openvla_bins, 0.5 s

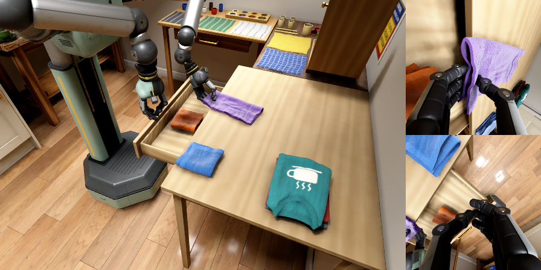R -174 -80 892, -1 71 70, -92 26 -28, 0, tips 0 -8 144, 23 3 146, 0 6 148, -23 2 146. L 43 -171 1165, 56 77 32, 68 -21 -70, 3, tips 0 9 145, 23 -11 146, 0 -12 147, -23 -11 146. Base. Camera 1508, 1 -72 -70

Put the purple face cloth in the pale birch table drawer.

128 128 128 128 128 128 0 128 128 128 128 128 128 128 128 128 128 128 128 134 109 108 139 113 144 0 128 128 128 128 128 128 128 128 128 128 128 128 128 128 128
